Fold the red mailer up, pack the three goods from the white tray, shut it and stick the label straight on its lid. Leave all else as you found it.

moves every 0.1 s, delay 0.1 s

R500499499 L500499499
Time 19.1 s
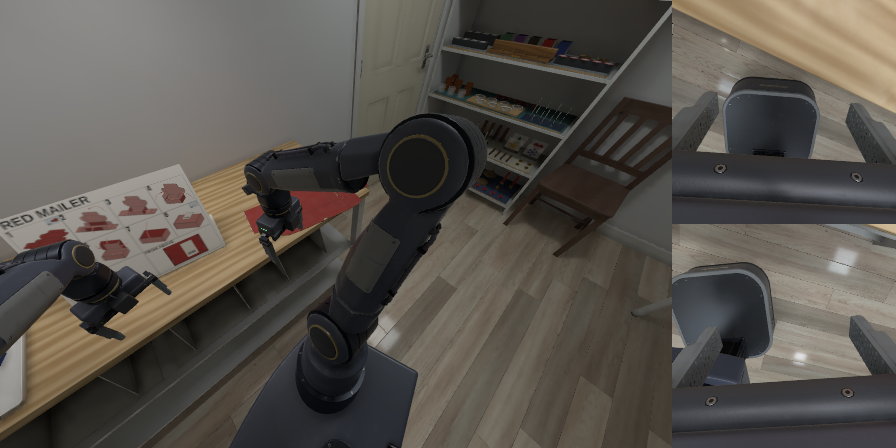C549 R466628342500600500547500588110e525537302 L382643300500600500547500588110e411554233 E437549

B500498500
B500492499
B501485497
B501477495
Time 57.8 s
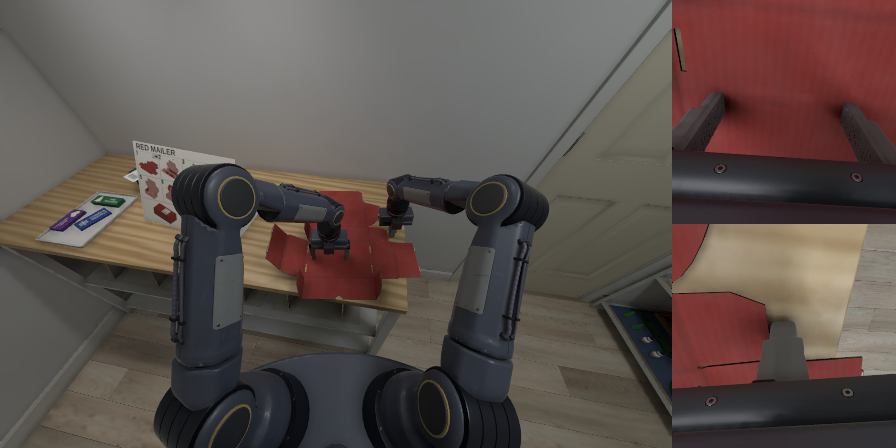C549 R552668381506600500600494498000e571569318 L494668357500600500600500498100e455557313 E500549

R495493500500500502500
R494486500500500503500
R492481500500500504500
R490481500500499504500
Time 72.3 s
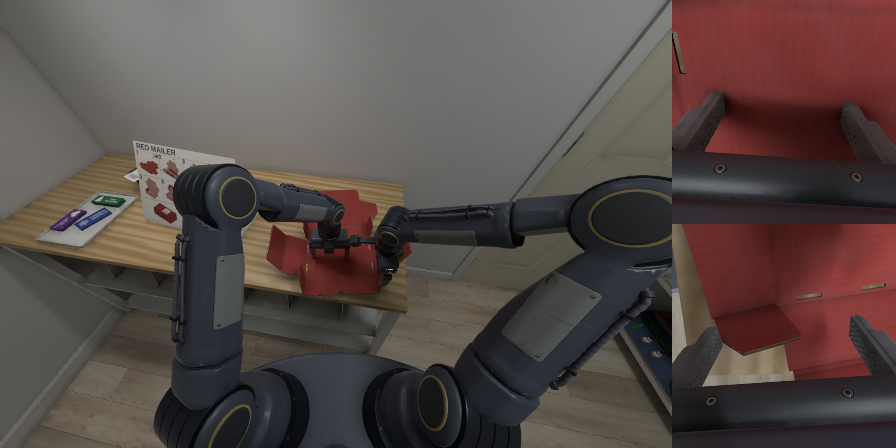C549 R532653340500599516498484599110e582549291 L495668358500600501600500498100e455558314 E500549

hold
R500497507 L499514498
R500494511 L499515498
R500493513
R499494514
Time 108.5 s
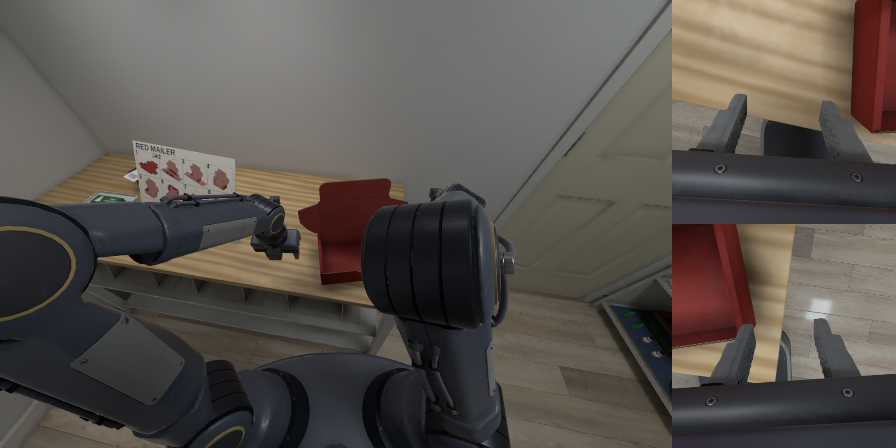C549 R561635341499598520600500503050e518541275 L460639340500598520600501494062e436535270 E500549

R527490477485503499500e498510523 L461496483485506501500
R515495487491502500500 L478498490
R505499496497500500500 L494499497
hold
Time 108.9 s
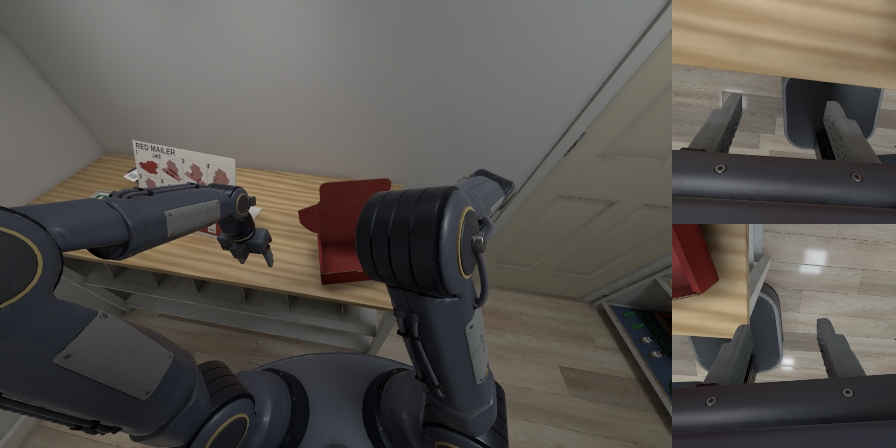C549 R572631332500600500600500499055e518544282 L444637334501600501599499485070e430536269 E500549

L500500500499500500500
L500500499
R500500499 L500500499500500500500
hold
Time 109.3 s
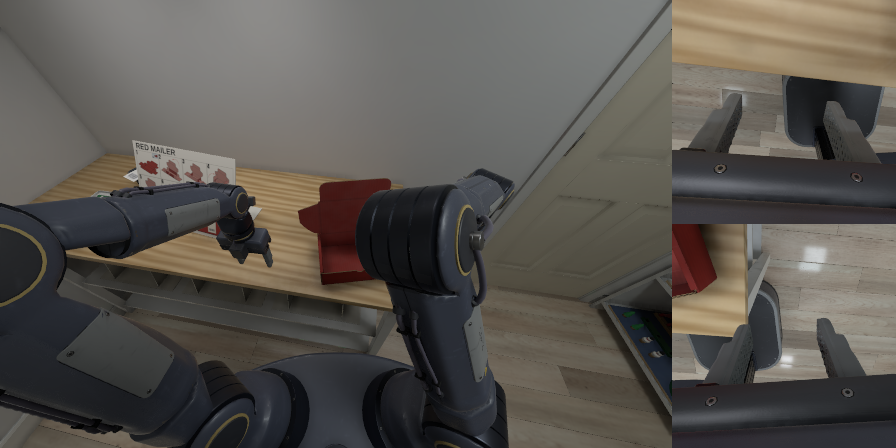C549 R572631332500600499600500499055e518544283 L444637334501600500599499485070e430536269 E500549

hold
L501500500
R501501499
L501499499
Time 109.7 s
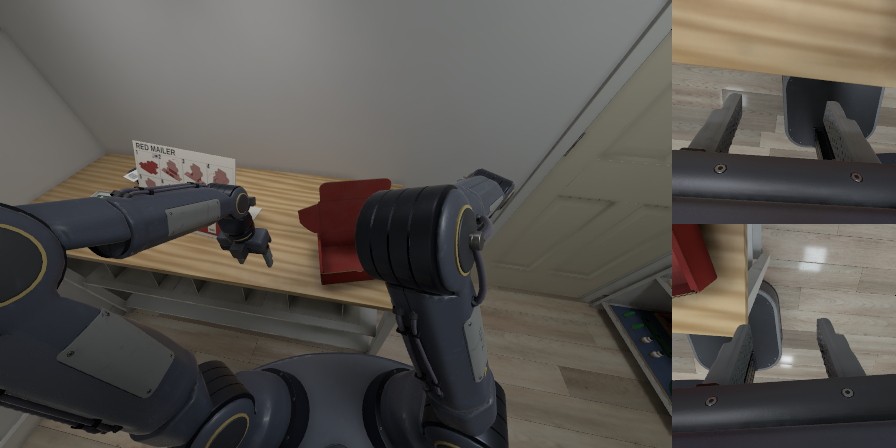C549 R572631332500600499600500499055e518544283 L444637334501600500599499485070e430536269 E500549

hold
R500499499
hold
B500503500
B501508499
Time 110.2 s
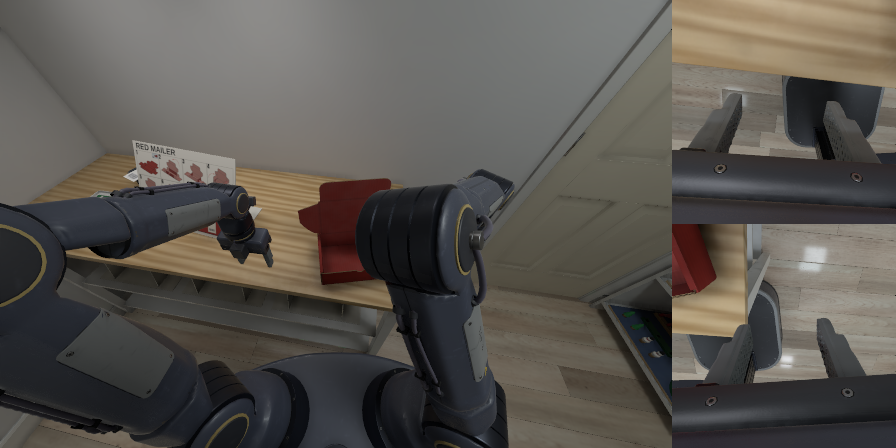C549 R572631332500600499600500499055e518544283 L444637334500600500599500485070e430536269 E500549

B502515497
B502522496
B503529496
B504536495
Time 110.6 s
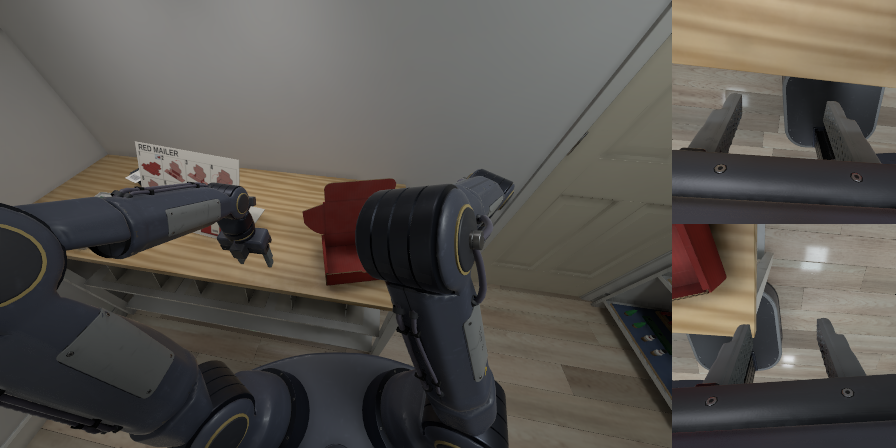C549 R572631332500600499600500499055e517544283 L444637334500600500599500485070e430536269 E500549

B504541493
B505548492
B506552492
B506556491
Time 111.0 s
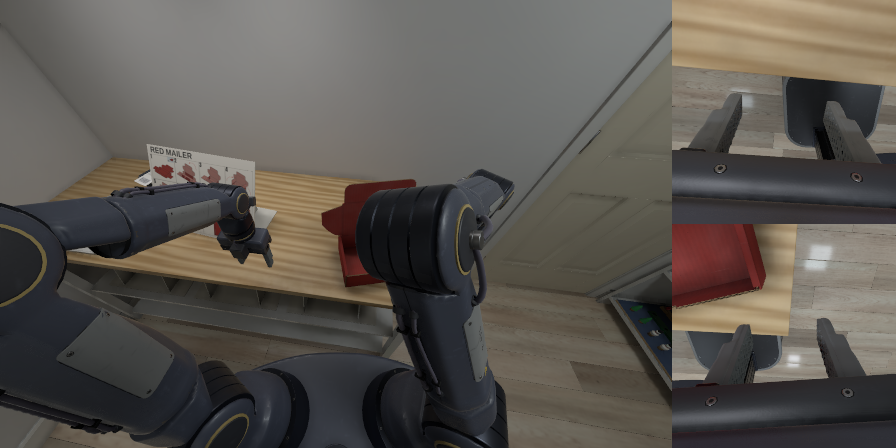C549 R572631332500600500600500499055e517544283 L444637334500600500599500485070e430536270 E500549

B507562490
B507564490
B507567490
B508571489
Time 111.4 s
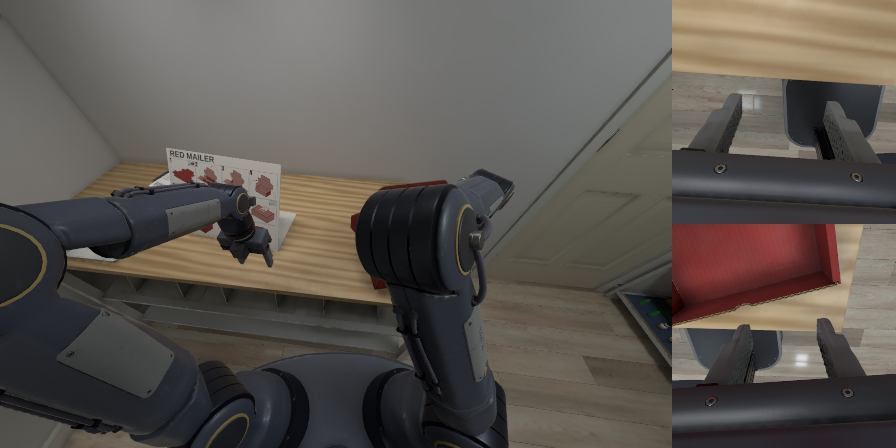C549 R572631332500600499600500499055e518544283 L444637334501600500599499485070e430536269 E500549

B508572489
B508573489
B508571489
B508571488
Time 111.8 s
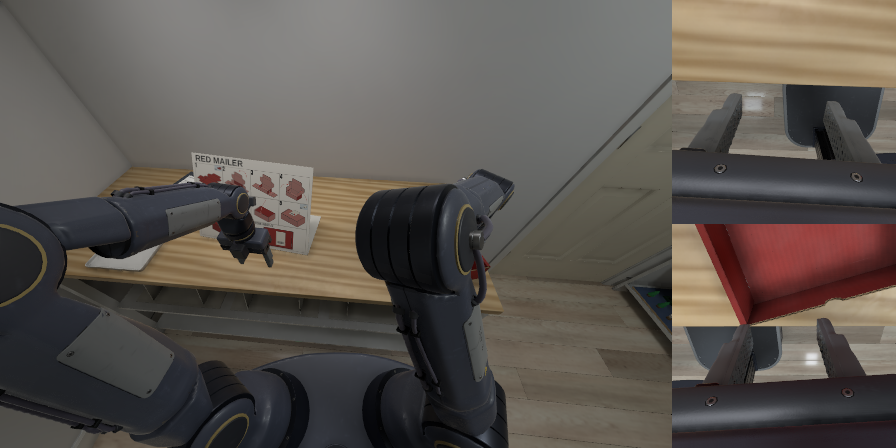C549 R572631332500600499600500499055e518544283 L444637334501600500599499485070e431536269 E500549

B508569489
B508569489
B507565490
B507563490
